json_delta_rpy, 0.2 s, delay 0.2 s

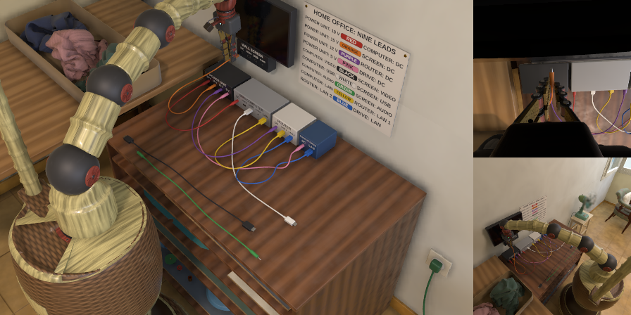R 824 298 860, 7 -1 -100, -1 -100 1, 10. Base. Camera -301 -990 2063, 46 53 -71, 73 -68 -2

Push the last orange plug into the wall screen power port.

{"arm": {"position": {"x": 3.8, "y": 0.8, "z": 0.2}, "grip": 0.04}}
